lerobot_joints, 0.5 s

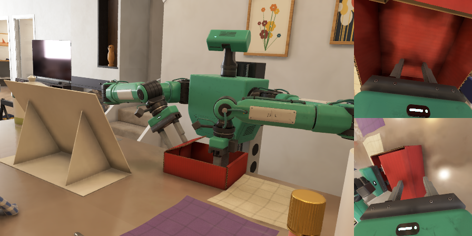R joints 89 16 -81 97 -75 64 -115, 516 138 997, -13 59 -80, 18 -78 -60, 56. L joints 97 64 -93 122 94 -91 -19, 476 299 935, 0 1 -100, -97 -23 0, 50. Torso joints 553. Base. Camera 1220 814 1286, -70 -68 -20, -70 71 6
{"right_j1.pos": 89.3, "right_j2.pos": 16.1, "right_j3.pos": -81.4, "right_j4.pos": 96.5, "right_j5.pos": -75.4, "right_j6.pos": 64.2, "right_j7.pos": -114.7, "right_grip.pos": 51, "left_j1.pos": 97.3, "left_j2.pos": 64.1, "left_j3.pos": -93.4, "left_j4.pos": 122.2, "left_j5.pos": 94.1, "left_j6.pos": -91.2, "left_j7.pos": -18.7, "left_grip.pos": 45, "t1.pos": 552.6, "forward.pos": 0.0, "left.pos": 0.0, "turn_left.pos": 0.0}

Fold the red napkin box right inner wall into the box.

{"right_j1.pos": 91.8, "right_j2.pos": 13.4, "right_j3.pos": -83.0, "right_j4.pos": 94.7, "right_j5.pos": -75.9, "right_j6.pos": 67.4, "right_j7.pos": -112.9, "right_grip.pos": 51, "left_j1.pos": 96.4, "left_j2.pos": 64.1, "left_j3.pos": -94.1, "left_j4.pos": 122.3, "left_j5.pos": 93.0, "left_j6.pos": -90.1, "left_j7.pos": -18.7, "left_grip.pos": 45, "t1.pos": 551.5, "forward.pos": 0.1, "left.pos": 0.1, "turn_left.pos": 0.0}
